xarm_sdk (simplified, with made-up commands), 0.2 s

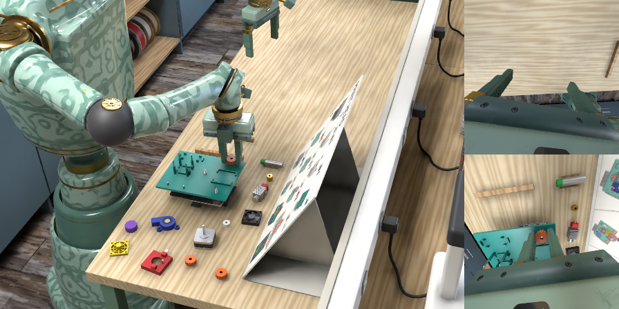R 487 -98 75, 0 0 -100, 100 9 0, 24. L 432 317 151, 1 0 -100, -29 -96 0, 110. Base. Camera 973 -1252 1055, -31 73 -61, 94 34 -6
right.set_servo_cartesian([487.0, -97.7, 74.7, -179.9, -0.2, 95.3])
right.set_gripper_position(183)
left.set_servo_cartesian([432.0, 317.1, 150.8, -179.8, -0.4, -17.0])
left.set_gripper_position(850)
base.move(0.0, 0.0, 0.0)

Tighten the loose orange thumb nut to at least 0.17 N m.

right.set_servo_cartesian([487.0, -99.0, 75.7, -179.9, -0.2, 68.4])
right.set_gripper_position(94)
left.set_servo_cartesian([431.9, 317.0, 150.8, -179.8, -0.4, -17.0])
base.move(-0.1, 0.0, 0.0)
